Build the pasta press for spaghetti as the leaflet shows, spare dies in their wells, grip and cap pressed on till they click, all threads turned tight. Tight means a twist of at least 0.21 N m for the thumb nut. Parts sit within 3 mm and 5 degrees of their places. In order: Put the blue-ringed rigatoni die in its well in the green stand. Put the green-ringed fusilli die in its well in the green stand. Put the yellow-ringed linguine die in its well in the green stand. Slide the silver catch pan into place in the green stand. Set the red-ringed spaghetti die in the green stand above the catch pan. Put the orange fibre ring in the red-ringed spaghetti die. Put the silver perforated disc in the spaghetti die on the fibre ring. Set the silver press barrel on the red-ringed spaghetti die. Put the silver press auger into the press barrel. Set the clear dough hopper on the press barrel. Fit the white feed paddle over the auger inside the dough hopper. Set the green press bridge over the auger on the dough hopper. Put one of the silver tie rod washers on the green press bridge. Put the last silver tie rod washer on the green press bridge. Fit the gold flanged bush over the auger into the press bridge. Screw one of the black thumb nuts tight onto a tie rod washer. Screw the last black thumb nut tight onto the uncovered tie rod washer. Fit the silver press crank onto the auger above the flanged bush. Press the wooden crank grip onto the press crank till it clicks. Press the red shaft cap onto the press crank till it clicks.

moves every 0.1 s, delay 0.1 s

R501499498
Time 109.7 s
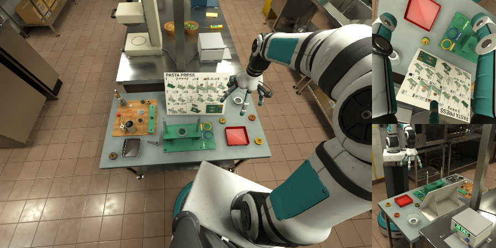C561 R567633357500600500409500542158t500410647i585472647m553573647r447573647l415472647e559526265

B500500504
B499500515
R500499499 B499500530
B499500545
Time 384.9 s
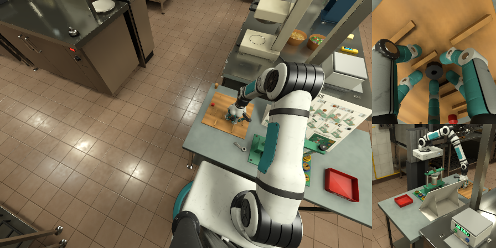C561 R584712375500600500410500543051t500457646i527491647m517523646r483523647l473492646e572568315

R500499499i496501500m498496500r503496500l504501500
hold
Ri496501500m498496500l504501500
Ri496501500m497497500r503496500l504501500
Ri496501500m497497500r503496500l504501500
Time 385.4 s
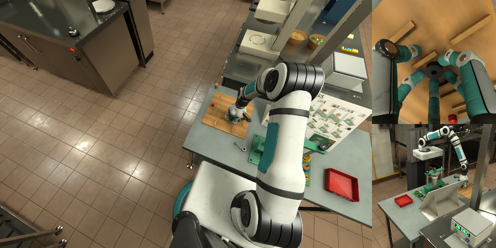C561 R583712375500600500410500543045t500457646i523492647m515520646r486520647l477493646e572568315

Ri496501500m497497500l504501500
Ri496502500m497496500r503496500l504501500
Ri496502500l504502500
Ri496502500m498496500l504502500
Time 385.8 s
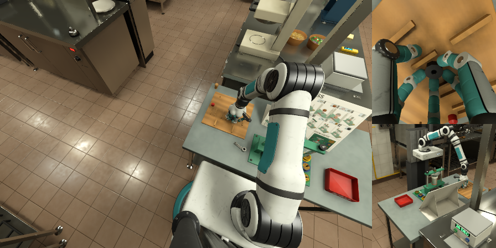C561 R583712375500600500410500543040t500457646i521493648m512517647r488517648l480493647e572568315

Rm498496500r503497500l504502500
Ri496503500
Rm497496500l504503500
R501499498i496503500r503497500
R501493498
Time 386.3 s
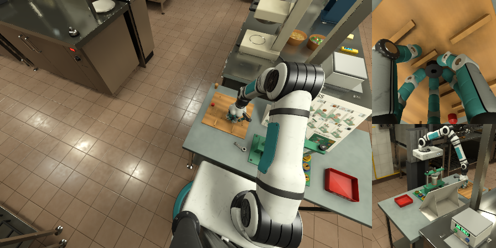C561 R583712375500600500410500543040t500457646i521493650m512517650r488516649l480494649e572567315

R501484498
R503473495500497500500
R505465489500494500500
R509458483500490500500
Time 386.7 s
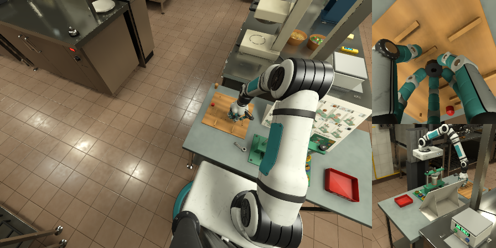C561 R584702373500600500408500539040t500457646i521493651m512517650r488516650l480494650e571560310

R513455478500487500500
R515455474500485500500
R516456471499483500500
R516457470499482500500
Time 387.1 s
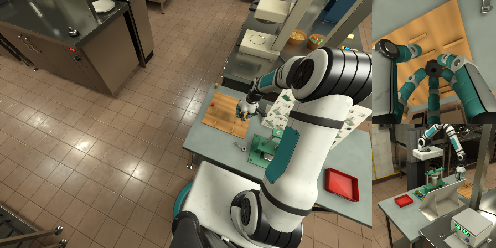C561 R589685364500600501402500521040t500457646i521493651m512517650r488516650l480494650e572548300

R517458470499482500500
R517460469499482500500
R518461469500482500500
R517462469500481500500
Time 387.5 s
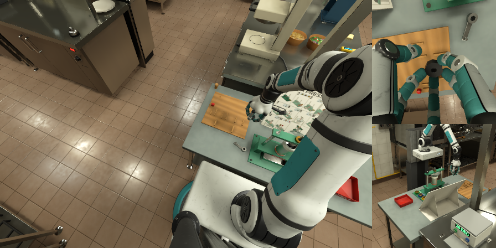C561 R596668352500600500400500494040t500457646i521493651m512517650r488516650l480494650e572536284

R517463469499481500500
R517465469499482500500
R518467469499482500500
R518469469499482500500
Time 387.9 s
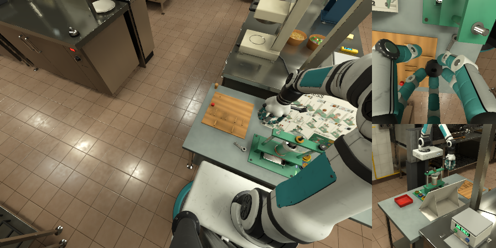C561 R604651337500600501407500464040t500457646i521493651m512517650r488516650l480494650e568527264

R517470469499482500500
R516474471500482500500
R515480473500484500500
R511490480499488500500
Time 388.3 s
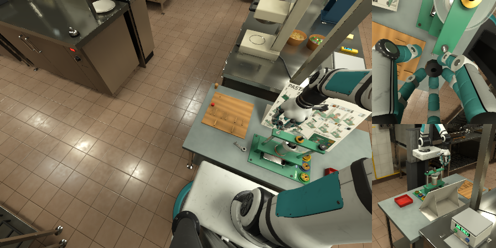C561 R611640325500600501419500441040t500457646i521493651m512517650r488516650l480494650e564524252

R507498488499492500500
R504502494
hold
hold
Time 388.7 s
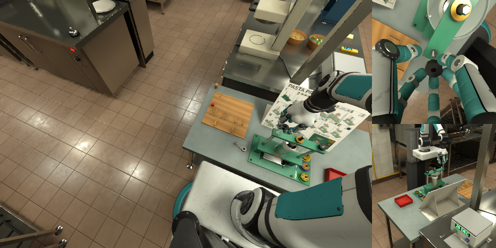C561 R613640322499600500424500435040t500457646i521493651m512517650r488516650l480494650e564524250

hold
Rt500505502
hold
Rt500505502
Rt500506502
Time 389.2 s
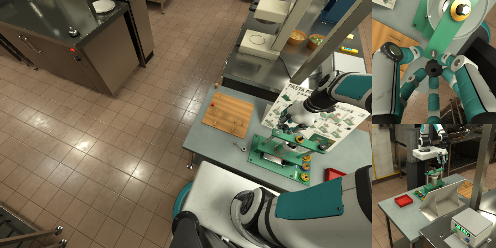C561 R613640322500600500424500436037t500461648i521493651m512517650r488516650l480494650e564524251

Rt500506501
Rt500506501
Rt500506501
hold
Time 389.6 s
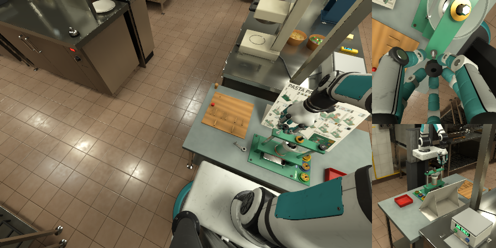C561 R613640322500600500423500436032t500469650i521493651m512517650r488516650l480494650e564524251

hold
hold
hold
R500504498500500499500
R500509499500500498500
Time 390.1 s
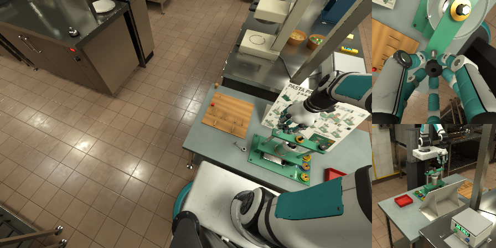C561 R613640322500600500423500436030t500471651i521493651m512517650r488516650l480494650e564524251

R500510499500500498500
R500508499
R500504499500500499500
hold
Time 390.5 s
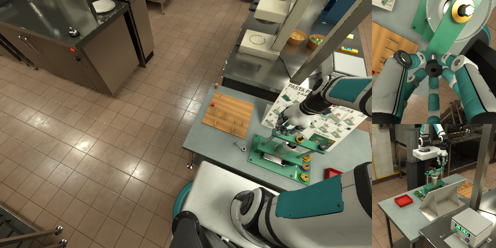C561 R613644322502600499423501436030t500471651i521493651m512517650r488516650l480494650e564524252

hold
R501502499500500500500
R501505499
R500507499
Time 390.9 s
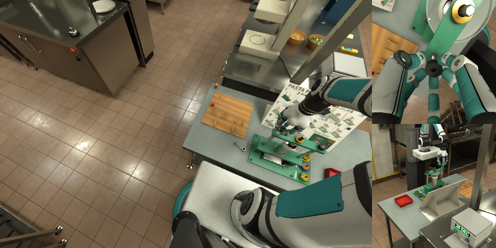C561 R613645322503600499424502436030t500471651i521493651m512517650r488516650l480494650e565524253

R500506498
R500507498
R501507499500500501500
R501508499500500502500
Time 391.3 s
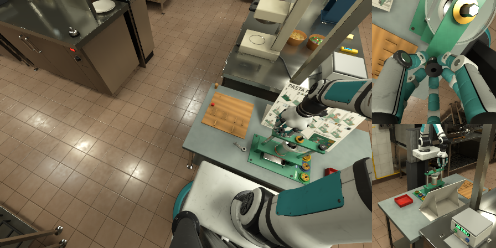C561 R613648322502600499424501436030t500471651i521493651m512517650r488516650l480494650e566524254

R501508499501500502500
R501506499
hold
hold
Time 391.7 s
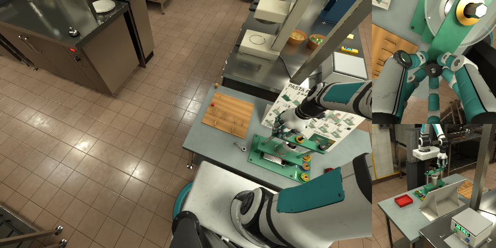C561 R613651322500600500424500436030t500471651i521494651m512517650r488516650l480494650e568525256

R500500499500522500500
R500500499500544500500
R500500499500552500500
R500500499500553500500
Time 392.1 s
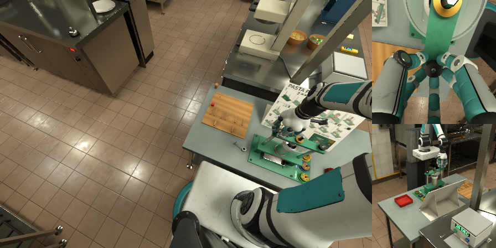C561 R613651322500600500404500472030t500471651i520493651m512516650r489516650l480495650e568525256

R500500499500553500500
R500500499501553500500
R501500499501553500500
R501500499500553500500
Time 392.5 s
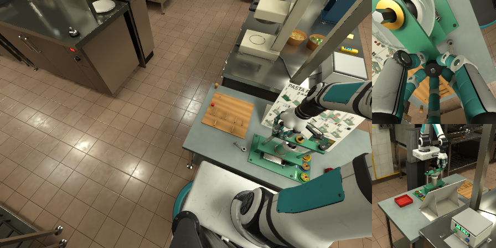C561 R612651322500600500412500548030t500471651i520493651m512516650r489516650l479495650e567525256

R501500500500553501500
R501500500500554500500
R501500499500554500500
R501500499500553500500
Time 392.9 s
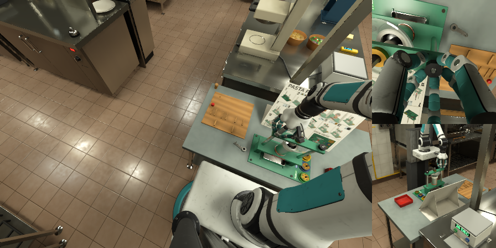C561 R613651322500600500472500596030t500471651i520493651m512516650r489516650l479495650e568525256

R501500499500553500500
R501500499500553500500
R501500499501553500500
R500500499501553500500
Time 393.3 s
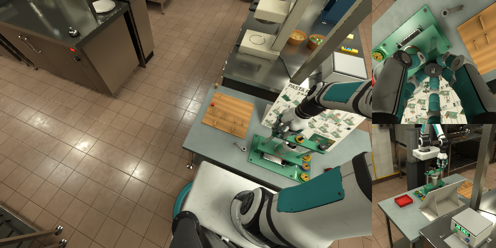C561 R613651322500600500549500587030t500471651i520493651m512516650r489516650l479495650e568525257

R500500498500554500500
R500500498500554501500
R500500498500553501500t500511498i495502498
R500500498500553500500
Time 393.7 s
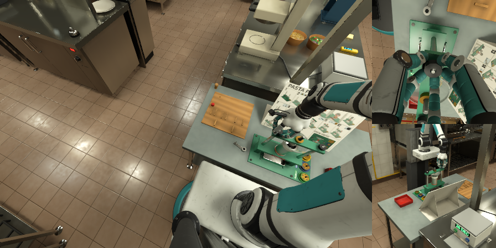C561 R613651322500600500599500517028t500474650i520494651m512516650r489517650l479496650e568525257

R500500499500553500500t500511497i494502498
R500500499501553500500t500513496
R500500498501553500500t500514495
R500500498500554500500t500515494m497496498r502495498l505499498
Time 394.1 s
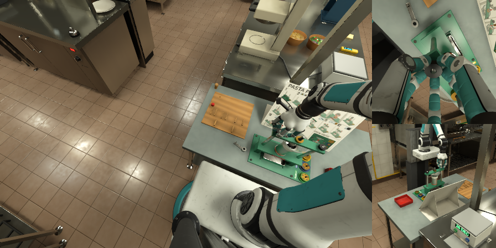C561 R613651322500600500587500451025t500479650i520494651m512516650r489518651l479496650e568525257

R501500498500554500500
R501500498500553500500
R500500498500553500500
R500500498500553500500
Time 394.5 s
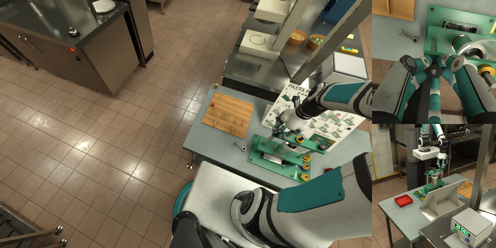C561 R613651322500600500526500403025t500480650i520495651m513517650r489518651l479497650e568525256

R500500497500553500500
R499500497500540500500
R499500498500518500500t500510496
R499500498500504500500t500516492
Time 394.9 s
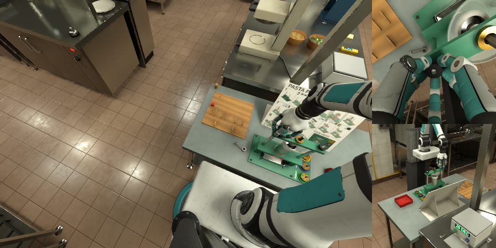C561 R613651322500600500462500408025t500480650i520495651m513517650r489518651l479497650e568525256

Rt500518490
Rt500518491
Rt500508496i497500499m498498499r501497499l502499499
Rt500499501i500499500m500499500r500499500l500499500
Rt500499501i501500500m501500500r499500500l499499500
Rt500499500i501500500m501501500r499501500
